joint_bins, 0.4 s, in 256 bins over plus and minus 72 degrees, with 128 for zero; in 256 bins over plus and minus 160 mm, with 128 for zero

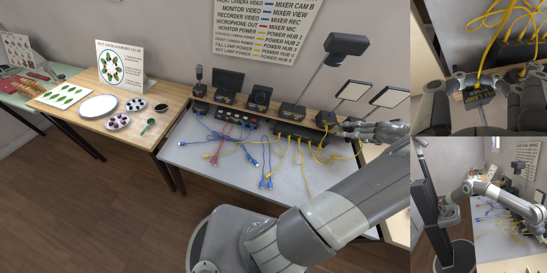R joints 45 51 -4 56 11 84 -167, 660 -449 118, 43 27 -86, 4 95 32, 0, tips 0 -13 156, 30 107 171, 0 9 159, -30 99 175. Torso joints 658. Base. Head 16 52. Camera 10 177 700, 59 17 -79, 28 -96 0

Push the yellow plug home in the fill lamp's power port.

128 129 128 126 128 129 128 0 128 128 128 128 128 128 128 128 128 128 128 128 128 128 128 128 128 128
